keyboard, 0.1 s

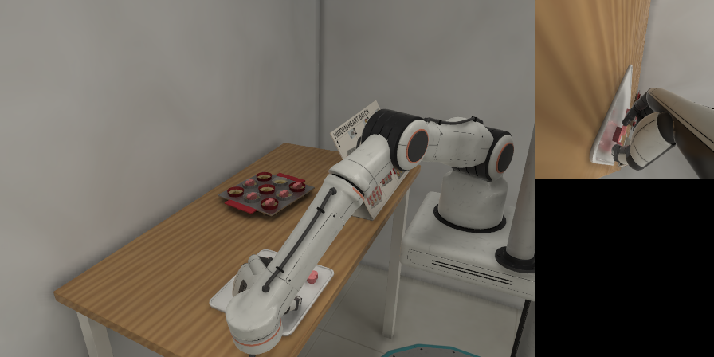R 10 662 796, 60 51 61, -71 -1 70, 29, tips 21 32 177, 22 103 178, 8 62 105, -14 57 94, -31 55 84. Base. Camera 1558, -2 42 91, 100 4 0

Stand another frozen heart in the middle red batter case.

> f1 x5 thumb 0 2 0
